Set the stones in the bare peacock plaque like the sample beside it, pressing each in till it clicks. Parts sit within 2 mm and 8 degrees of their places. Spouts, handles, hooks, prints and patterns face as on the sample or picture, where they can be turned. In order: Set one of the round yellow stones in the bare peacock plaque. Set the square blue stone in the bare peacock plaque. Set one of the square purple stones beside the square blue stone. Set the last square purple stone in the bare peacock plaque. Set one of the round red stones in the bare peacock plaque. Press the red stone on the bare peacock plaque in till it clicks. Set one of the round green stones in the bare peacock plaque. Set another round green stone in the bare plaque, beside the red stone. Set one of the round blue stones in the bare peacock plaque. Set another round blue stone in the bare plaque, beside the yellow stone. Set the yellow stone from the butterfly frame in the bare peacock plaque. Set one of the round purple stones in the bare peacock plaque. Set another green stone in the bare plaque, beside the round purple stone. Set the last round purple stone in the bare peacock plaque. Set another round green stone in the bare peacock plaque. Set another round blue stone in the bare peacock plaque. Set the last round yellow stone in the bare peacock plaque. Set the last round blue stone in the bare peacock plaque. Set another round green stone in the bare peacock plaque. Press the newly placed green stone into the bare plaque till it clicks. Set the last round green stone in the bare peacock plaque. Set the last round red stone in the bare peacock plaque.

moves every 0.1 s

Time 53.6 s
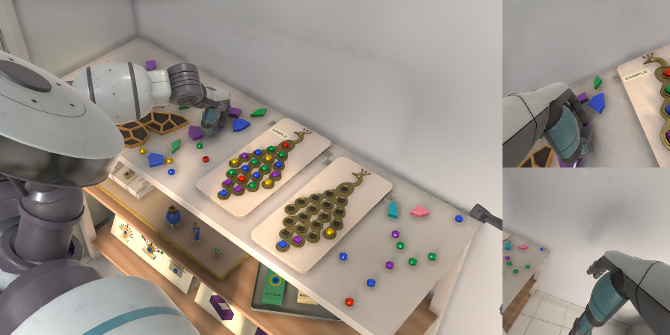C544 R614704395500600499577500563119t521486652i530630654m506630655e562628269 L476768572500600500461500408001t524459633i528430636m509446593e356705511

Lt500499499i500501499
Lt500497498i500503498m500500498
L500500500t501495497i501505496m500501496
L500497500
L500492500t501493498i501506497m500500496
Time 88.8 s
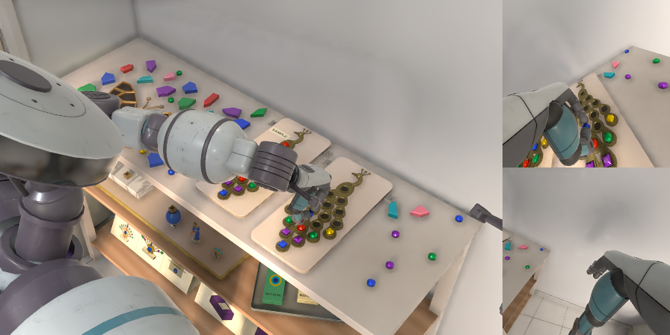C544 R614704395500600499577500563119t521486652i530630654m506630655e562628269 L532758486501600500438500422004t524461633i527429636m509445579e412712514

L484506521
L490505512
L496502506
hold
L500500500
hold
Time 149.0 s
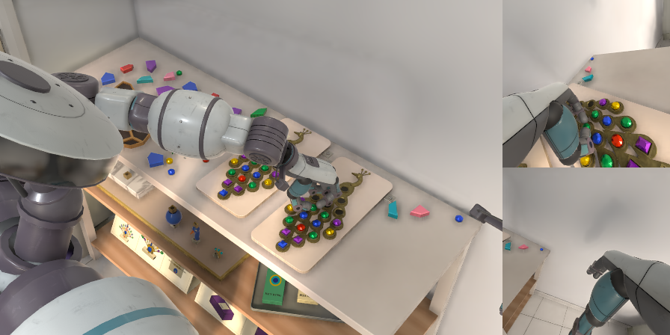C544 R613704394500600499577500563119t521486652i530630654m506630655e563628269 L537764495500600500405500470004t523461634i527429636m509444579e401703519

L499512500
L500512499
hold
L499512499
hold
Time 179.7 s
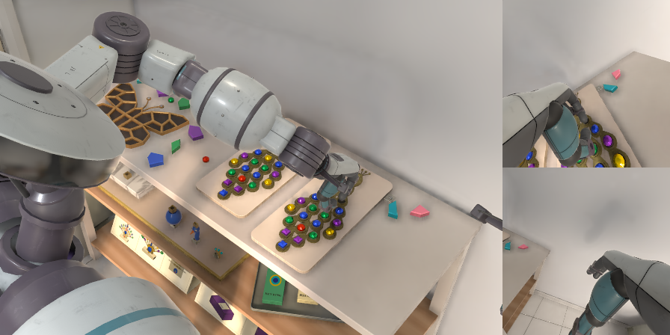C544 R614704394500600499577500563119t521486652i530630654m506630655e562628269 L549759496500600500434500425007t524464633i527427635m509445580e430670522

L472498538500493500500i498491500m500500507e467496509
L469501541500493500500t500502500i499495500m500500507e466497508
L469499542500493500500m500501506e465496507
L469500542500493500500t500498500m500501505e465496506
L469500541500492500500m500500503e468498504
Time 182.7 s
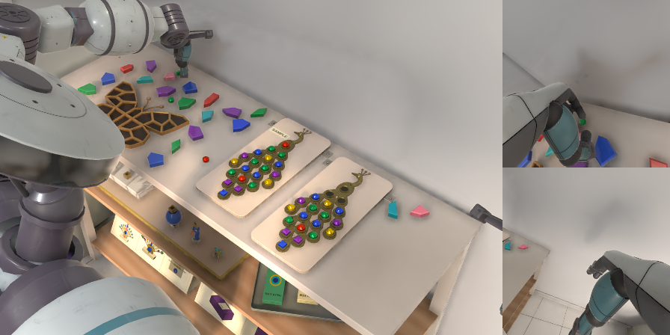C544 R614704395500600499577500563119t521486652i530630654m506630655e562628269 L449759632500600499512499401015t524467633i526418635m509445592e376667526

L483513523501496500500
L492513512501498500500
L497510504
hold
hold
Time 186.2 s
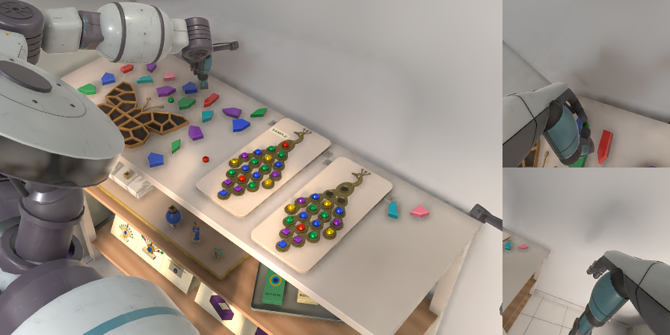C544 R614704395500600499577501563119t521486652i530630654m506630655e562628269 L466757609500600501521501402003t524460633i527428636m509446585e377665527

L533501457499498500500e513500502
L533501457499498501500e516501502
L533500458e518500502
L533501458499498500500e520501502
L532500458e522501502
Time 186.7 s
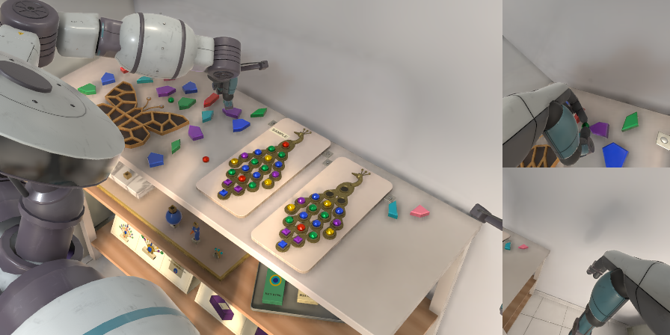C544 R614704395500600499577501563119t521486652i530630654m506630655e563628269 L484757586500600500525500403003t524460633i527428636m509446585e386665527

L533500458500498500500e523502501
L533500458500498501500e527503501
L533501458499498501500e528503500
L532501458499498500500e530503500
L532499458500498500500e531501499
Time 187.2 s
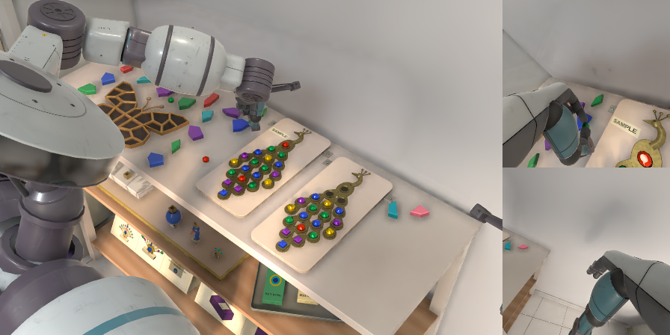C544 R614704395500600499577500563119t521486652i530630654m506630655e562628269 L501757563501600500528500404003t524460633i527428636m509446585e400666528

L532501457499498501500e533505497
L533499458499498500500e534504496
L532501458e536504495
L532501458500498501500e537505494
L533499458500498500500e538505492
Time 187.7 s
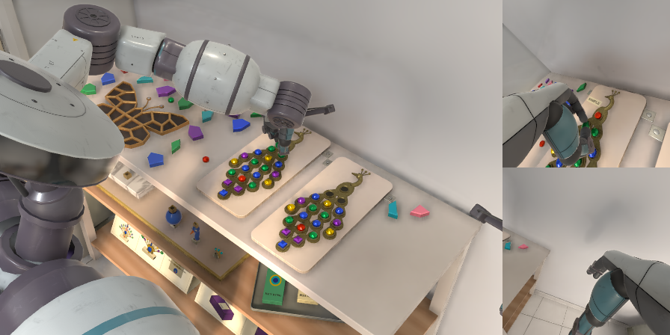C544 R614704395500600499577500563119t521486652i530630654m506630655e563628269 L519757539500600500532500405003t524460633i527428636m509446585e418669525

L533500458500498500500e537505491
L533499458e539505489
L532501458500498501500e539507487
L531501459500498500500e539507485
L528505463e535508485
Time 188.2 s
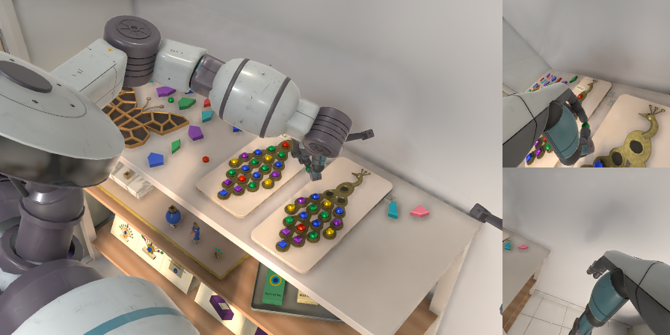C544 R614704395500600499577500563119t521486652i530630654m506630655e562628269 L536757516500600500535500406003t524460633i527428636m509446585e439672518

L524506469499499500500e530508486
L517506478e522507489
L510504487500499500500
L504502494
hold
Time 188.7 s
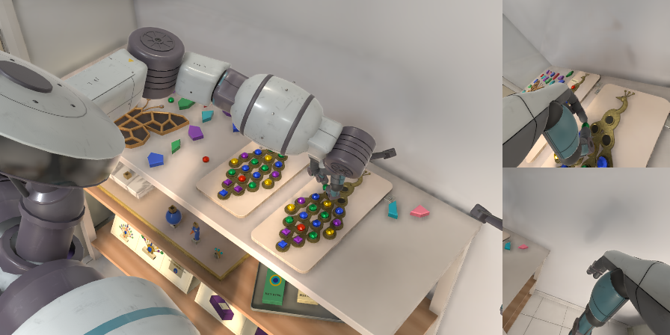C544 R614704395500600499577500563119t521486652i530630654m506630655e563628269 L544760506500600500537500407003t524460633i527428636m509446585e450675513

hold
L503502501t501497499
L507503501m500500501
L507505501
L506506501
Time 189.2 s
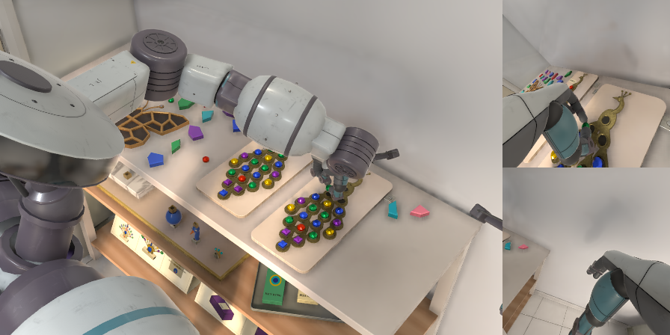C544 R614704395500600499577500563119t521486652i530630654m506630655e562628269 L546761506500600500537500407003t525460633i527428635m509446585e451676512

L503507501m500500501
L501506501
L499506500
L500506500
L500507500
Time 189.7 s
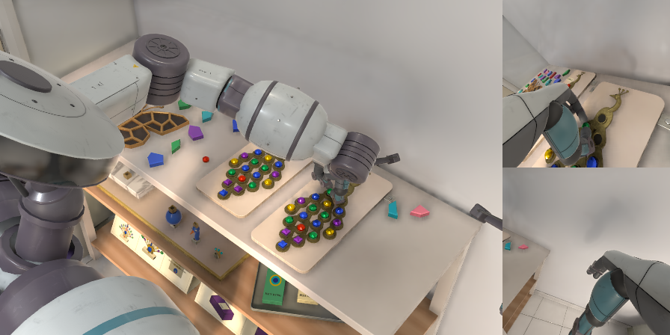C544 R614704395500600499577500563119t521486652i530630654m506630655e562628269 L547764506500600500537500407003t525460633i527428635m509446586e452678511

L500507499
L500509499i501506497
L500510500t500496499m500500499
L500511500
L500511499t500494499i501507498m500500498e502501499
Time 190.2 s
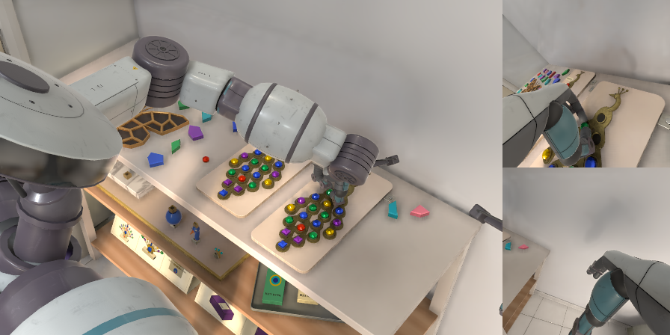C544 R613704394500600499577500563119t521486652i530630654m506630655e563628269 L547765506500600500537500407004t525461632i527428634m509446586e452679511

hold
Lt500493498m500499497
hold
Lt500492498i501508498m500499497
Lt500491498i501509498
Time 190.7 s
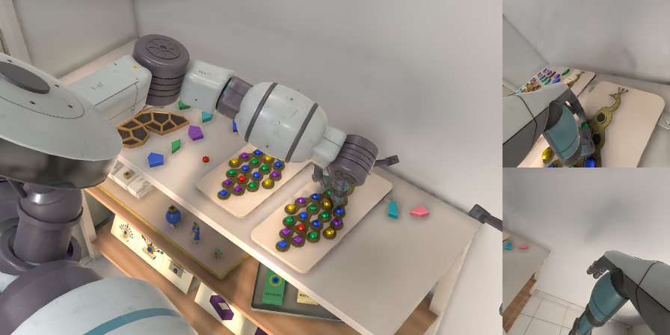C544 R613704394500600499577500563119t521486652i530630654m506630655e563628269 L547765506501600501537500407004t525461632i527428634m509445582e452678511

L500512499i502509497m500501500
L500513499t501490497i502510497
L500515499
L500516499t501489497i501511496m500500501
hold
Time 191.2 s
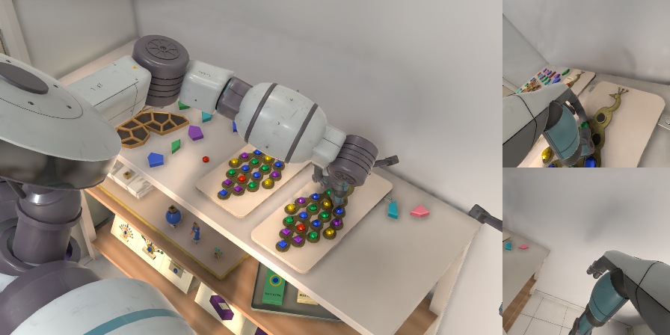C544 R613704394500600499577500563119t521486652i530630654m506630655e562628269 L547765506501600501537500407004t524461632i528428634m509445582e452678511

L500516499t501488496i501512496
hold
Lt502487496i502513495m500500499
L500515499t502490497i502510497
L500508499t501497499i501504499
L500501499t500501500i500500501m500500501
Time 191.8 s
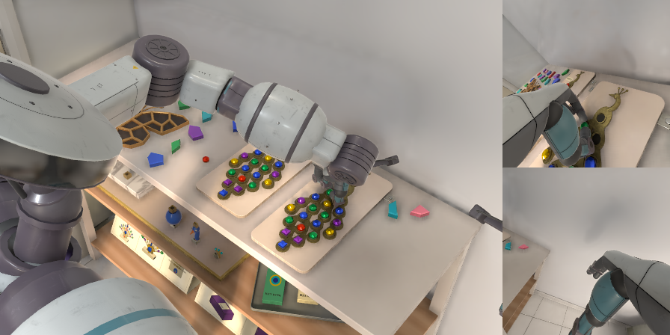C544 R613704394500600499577500563119t521486652i530630654m506630655e562628269 L547765506500600500537500407004t524461632i528427634m509445582e452678511

L500498499i499499500m500500501
L500497499t499502500
L500496499t500502500i500498499
L500495499t500504500i500497499
L500496500t500505501i499492500m500500503
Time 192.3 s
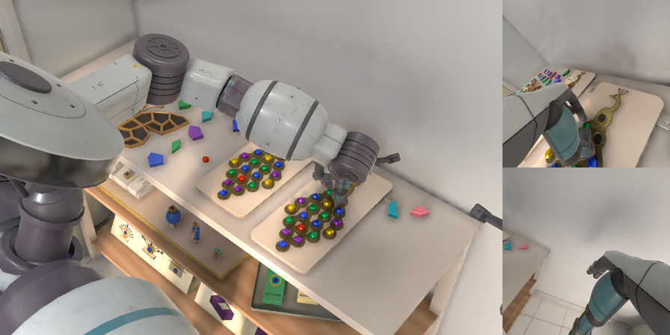C544 R614704394500600499577500563119t521486652i530630654m506630655e562628269 L547763506500600500537500407009t524464632i527424633m509445583e452678511

L499496501t500503501i499493501m500501506
L498496503m500500507
L498496505i499498501m500500506
L496497509m499500504
L494500512e493495504
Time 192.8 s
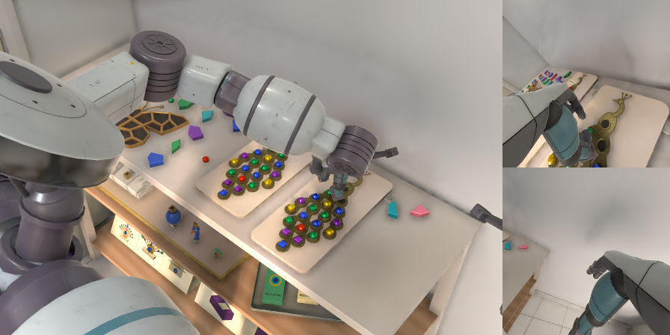C544 R614704395500600499577500563119t521486652i530630654m506630655e562628269 L546761509500600500537500407014t524466633i526418635m509446592e451676513

L495503510m500500502
L498505505
L499508501
L500508500
L500510500t501500501
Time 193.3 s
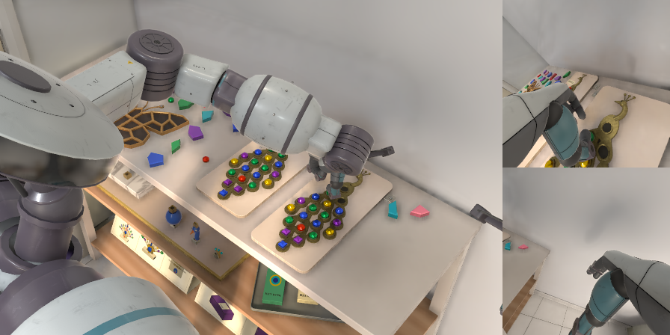C544 R614704394500600499577500563119t521486652i530630654m506630655e562628269 L545763511500600500537500407013t523465631i526418635m509446593e449676513

L500513501t501501502
L499515501
L499517502t502502504
L499517502t502503504
Lt503504505
Lt503505506
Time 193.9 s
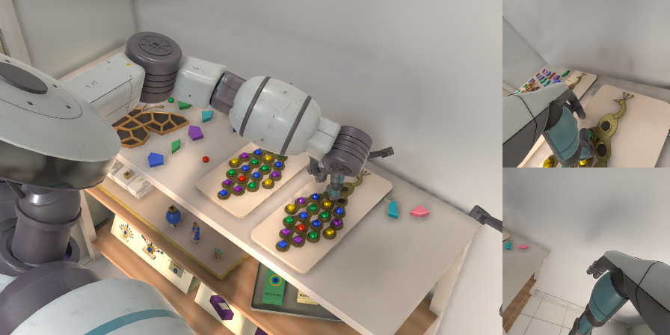C544 R613704394500600499577500563119t521486652i530630654m506630655e563628269 L545764510501600499536499407011t523463630i526418635m509446593e449678513

hold
Lt503506507
L499513503
L499508503t504507508
L499500502t504507508
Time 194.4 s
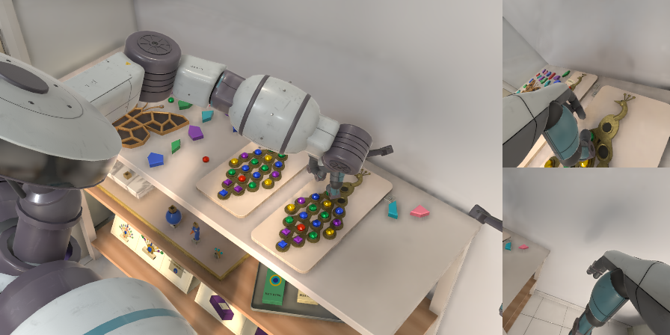C544 R613704394500600499577500563119t521486652i530630654m506630655e563628269 L544763511501600499536499407013t524466633i526418635m509446593e448677513

L497492503t504507507e499491502
L491488508501502501500e491487507
L483486516501504501500t501503501e480488511
L471491525501505500500t498497496e465489516
L463496532500507500500t497495495e455490518
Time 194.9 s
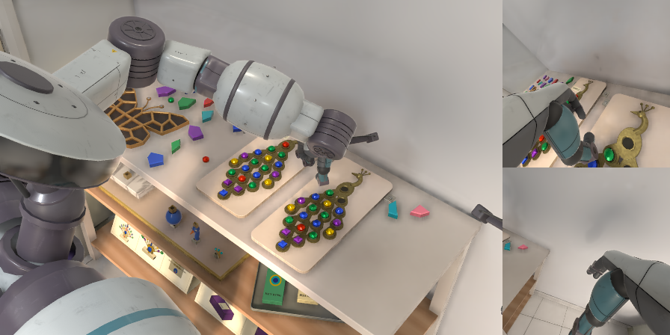C544 R614704394500600499577500563119t521486652i530630654m506630655e562628268 L535758520500600500530500405018t526470636i526418635m509446593e439672518

L459501535499508500500e451493517
L460501536500508500500e449492515
L460500536500508500500t500499499e449492512
L460500535500508500500e448492510
L460500535500508500500e450493507
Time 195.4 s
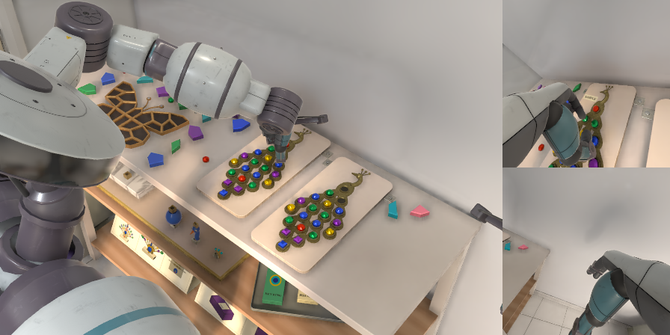C544 R614704395500600499577500563119t521486652i530630654m506630655e562628269 L514758539500600500515500401014t524466633i526418635m509446593e412667526

L459501534499508500500e449494505
L460500535500508500500e450494502
L459502535500507500500e452496500
L461500536500507500500e453495498
L460501535500508500500e454496496
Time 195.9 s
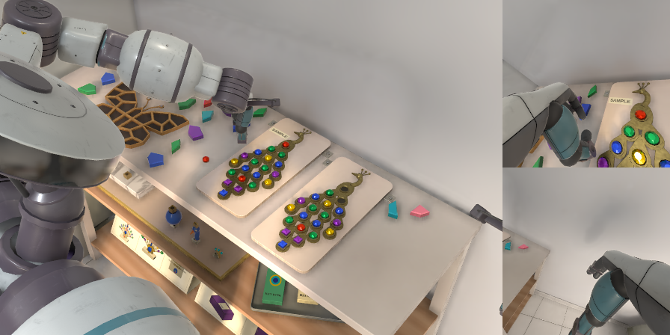C544 R614705395500600499577500563119t521486652i530630654m506630655e562628269 L492758559499600500500500400014t524466633i526418635m509446593e386665528

L460499536500508499500e455495494
L459501535500508499500e458496493
L460501535500508500500
L460500535500508500500
L460499536500508499500
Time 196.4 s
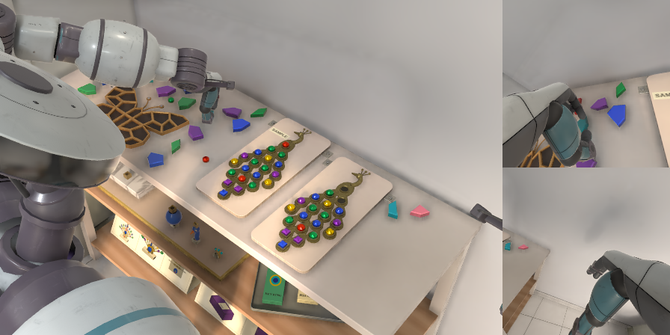C544 R614704395500600499577500563119t521486652i530630654m506630655e562628268 L470758578499600500485500401014t524466633i526418635m509446593e363663524

L460500535500508499500
L460500535500508500500e472496490
L460501535500508500500e476495491
L461501535500507499500
L462504533500507500500
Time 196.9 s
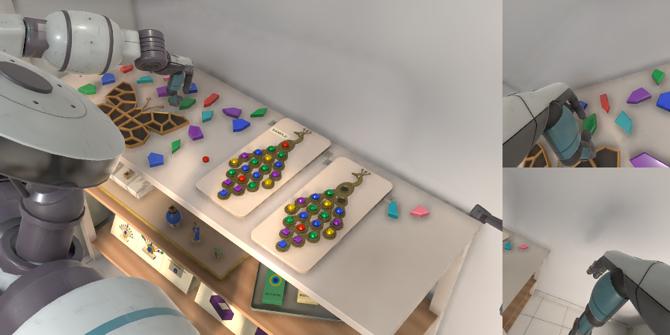C544 R614705395500600499577500563119t521486652i530630654m506630655e562628269 L449758598500600499470499405014t524466633i526418635m509446593e349662519

L468507528500506500500
L477512521500505499500
L487513511
L496510503
L500505500
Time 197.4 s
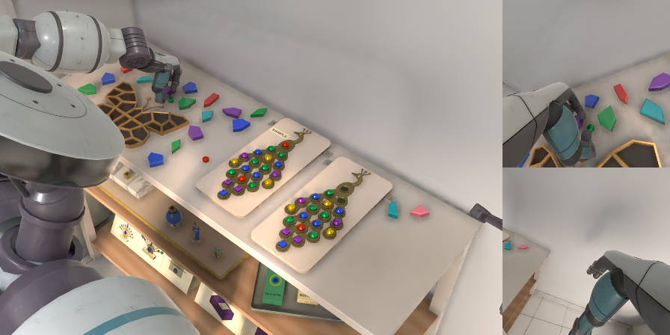C544 R614704395500600499577500563119t521486652i530630654m506630655e562628269 L440763605500600499465500406014t524466633i526418635m509446593e346663517

hold
hold
hold
L501504500500505500500t500497500i501503500
L502506500500510500500t500496500i501505500
L502508501500511500500t500496500
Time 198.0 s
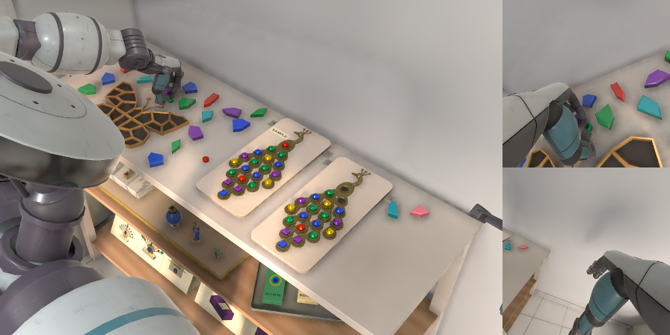C544 R614704395500600499577500563119t521486652i530630654m506630655e562628269 L441765605500600500458500409011t524464633i526420635m509446593e346664518

L501508501501508500500t500497500i500505500
L501507500500504500500i500505500
L500504500t499498500
L500502500t500498500i501505500
L500502500t500496500i501505500
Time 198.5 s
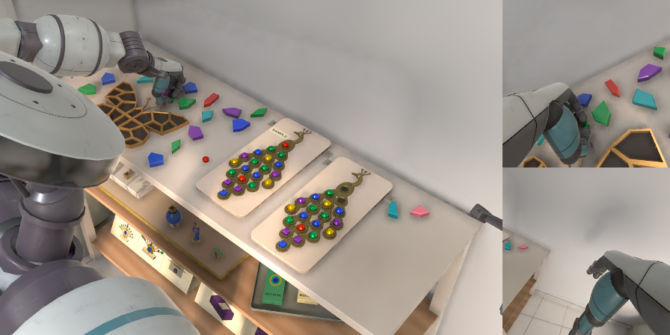C544 R614704395500600499577500563119t521486652i530630654m506630655e562628269 L441768605500600500451500413004t524461633i527427635m509446593e347664518

Lt500496500
L499501500t500499499i500501499m500500499
Lt500497498i500503498m500500497
Lt501495497i501505497m500501496
Lm500500496
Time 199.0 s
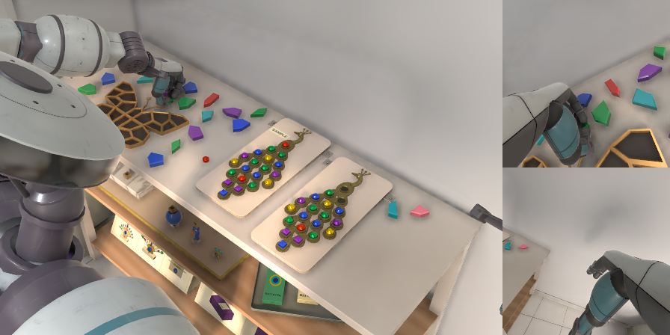C544 R614704395500600499577500563119t521486652i530630654m506630655e562628269 L441768605500600500451500413002t524460633i527428635m509446590e347664518

L500501500t501494498i501506497m500500496
L500499500m500500496e502495501
L500496500m500500496e500495500
L501488500
L502482498m500500496
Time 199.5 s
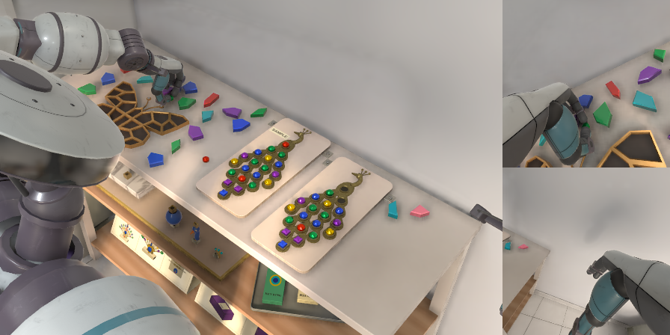C544 R614705395500600499577501563119t521486652i530630654m506630655e563628269 L441765605500600500451500413003t524460633i527428635m509446584e347663518

L507477494500498500500
L514480486500497500500m500500496
L524486478500495500500
L533494470500493501500
L539498465500491501500m500498498
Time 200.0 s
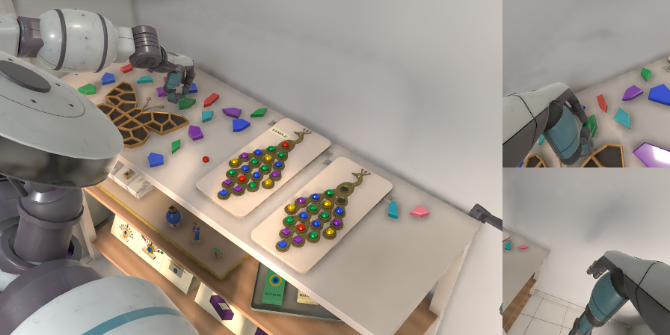C544 R614704395500600499577500563119t521486652i530630654m506630655e562628269 L453757594500600500460500409003t524460633i527428635m509446580e346662518

L540499463500491500500e521500509
L540500462500491500500e525499510
L541500461500491500500e529500511
L541501461500491500500e532502511
L540500462500491501500e536502511
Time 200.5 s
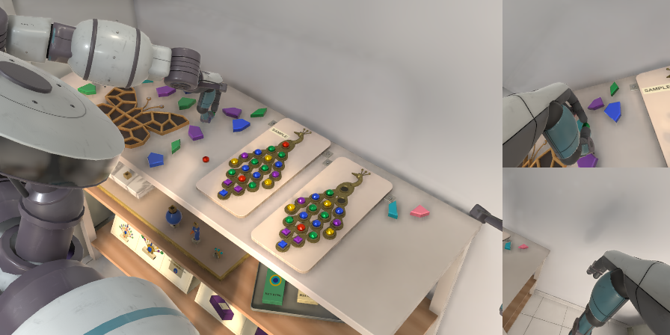C544 R614704395500600499577501563119t521486652i530630654m506630655e563628269 L475757573501600500476500403004t524460633i527428635m509444578e360662523

L540499462500491501500e538503510
L541501462500491501500e543502510
L541501462500491500500
L541500461500491500500
L540499462500490501500e550504505
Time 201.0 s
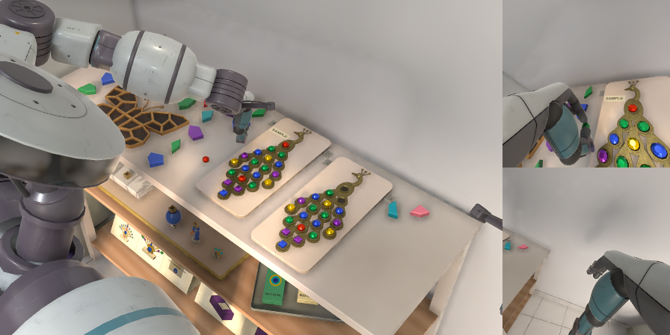C544 R614704395500600499577500563119t521486652i530630654m506630655e563628269 L496757552501600500494500400004t524460633i527428635m509444578e382664527

L540500462500491501500e553503503
L541500462500491500500e553505500
L541501461500491500500e555507497
L541500462500491501500e555507495
L540501462499491501500e555508492
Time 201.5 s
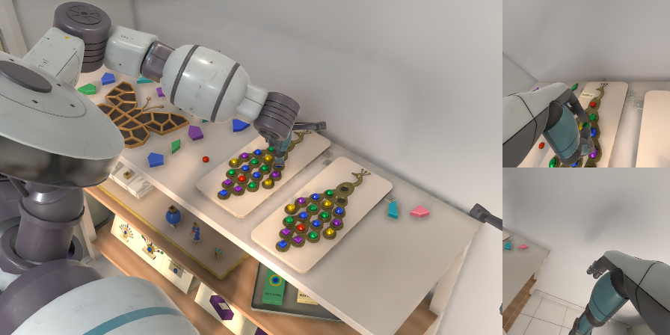C544 R614705395500600499577501563119t521486652i530630654m506630655e563628269 L518757531500600500511500401004t524460633i527428635m509444578e411667526

L540500462500491500500e554508489
L541499462500491500500e555507486
L540501461500491500500e555509483
L541501461500491500500e553510480
L538502464500491500500e550511478
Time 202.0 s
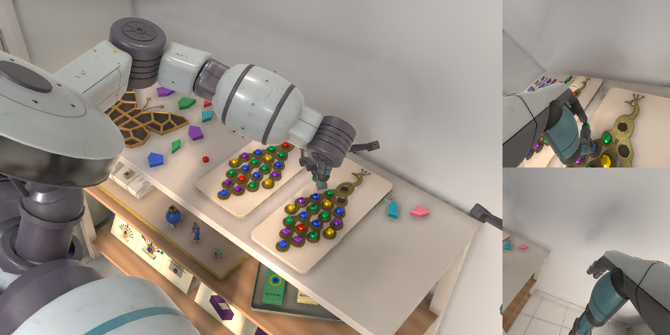C544 R614704395500600499577500563119t521486652i530630654m506630655e563628269 L540757509500600500529500404003t524460633i527428635m509444578e440672518

L534505468500492501500e546511477
L527506475500494500500e535510481
L518505483e522507487
L508504491500498500500
hold
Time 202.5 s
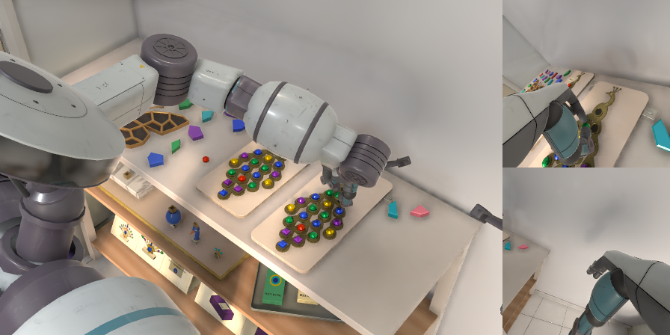C544 R614704395500600499577500563119t521486652i530630654m506630655e562628269 L550760499499600500537500407003t524460633i527428635m509444578e456676509

L500500500
hold
hold
L504501501t500491496i502509495m500500501
L507503502t500489495i502511494
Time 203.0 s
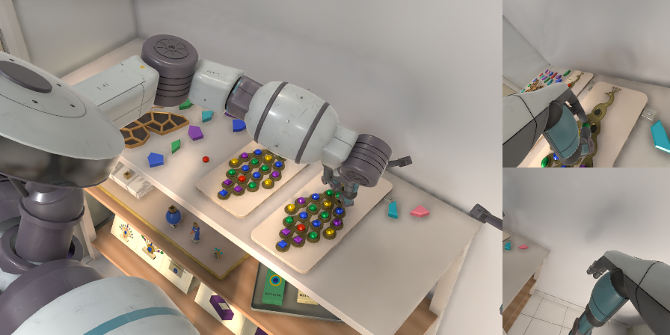C544 R614704395500600499577500563119t521486652i530630654m506630655e562628269 L552760500500600500537500407003t524460633i527428635m509444579e457677509

L507505502i502512494
L505506502t501488495
L503506501
L501506500m500500499
L500506500
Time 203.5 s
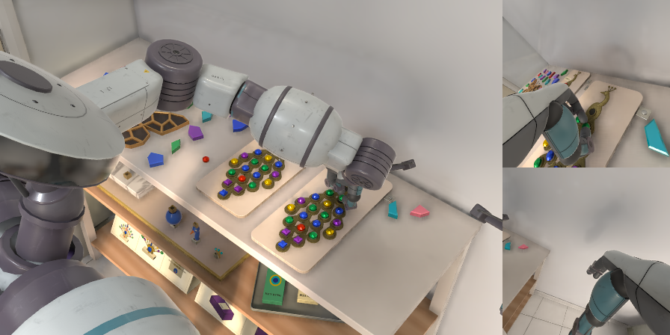C544 R614704395500600499577500563119t521486652i530630654m506630655e562628269 L553763500499600500537500407003t524460634i527428636m509444579e459678507

L500506500
L500506500
L501507499
L501510500
L501512500500500500500
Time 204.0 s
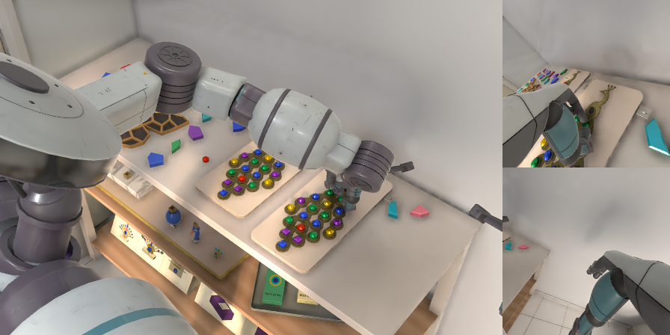C544 R613704394500600499577500563119t521486652i530630654m506630655e562628269 L553765500500600500537500407003t523460633i527428636m509444578e459680507

L501513500
L501513500
hold
hold
L501509500t501494499i501506498e502499499
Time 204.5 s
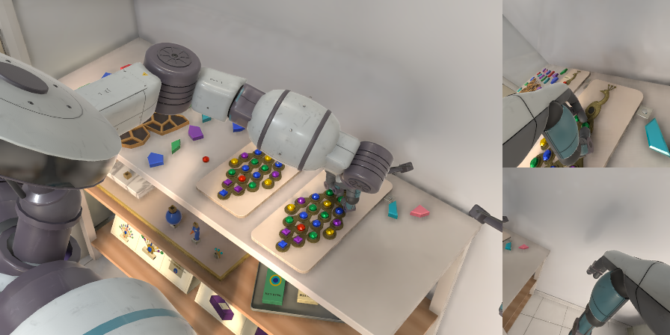C544 R613704394500600499577500563119t521486652i530630654m506630655e563628269 L553765500501600500537500407003t523460632i527427635m509444578e459680507

L501504500t500500501i500501500
L501495500t500501500i500499500
L499485501500501501500
L489480505500504500500t500502500i500499500
L477483510500507500500t500504500i499494500m500501505
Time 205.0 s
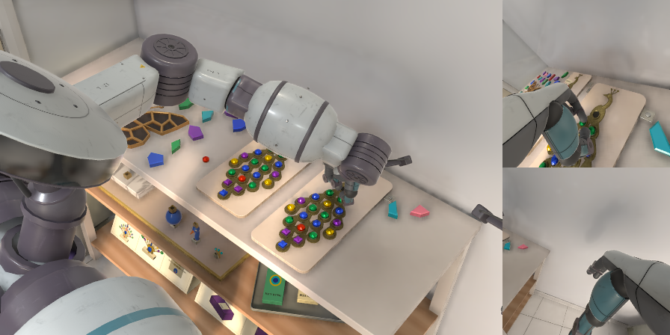C544 R614705394500600499577501563119t521486652i530630654m506630655e562628269 L550759502500600500533500406005t523461632i527426635m509444578e456677509

L465491517500510500500t501507500i499491500m500501507e460486523
L457497521499513500500t501506501m500500507e449485526
L452501523499515500500t501503501m500500508e442488525
L451501523499515500500m500500507e439489522
L451500523500515500500t500499500m500501506e437488519
